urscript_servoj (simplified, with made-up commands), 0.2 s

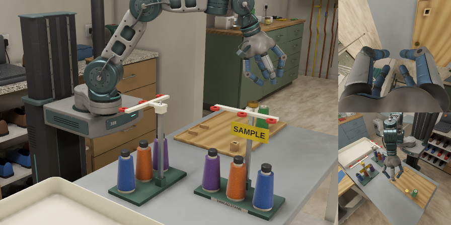R joints 29 -59 25 70 -12 59 -90, 655 222 1081, 32 30 -90, -66 76 2, 43, tips 0 -31 158, 31 0 158, 0 31 157, -32 0 157. Torso joints 571. Base. Camera 1131 -1015 1398, -55 77 -33, 81 58 1
servoj([0.5130, -1.0257, 0.4371, 1.2211, -0.2091, 1.0340, -1.5637])
rq_move(186)
set_thumb([0.000, -0.031, 0.158])
set_index([0.031, 0.000, 0.158])
set_middle([0.000, 0.031, 0.157])
set_ring([-0.032, 0.000, 0.157])
set_torso([0.571])
set_base([0.000, 0.000, 0.0000])

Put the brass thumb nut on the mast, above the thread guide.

servoj([0.3880, -0.9947, 0.5217, 1.1666, -0.1123, 1.1480, -1.6487])
rq_move(185)
set_thumb([0.000, -0.032, 0.158])
set_middle([0.000, 0.032, 0.158])
set_ring([-0.031, 0.000, 0.158])
set_base([0.000, 0.000, 0.0001])
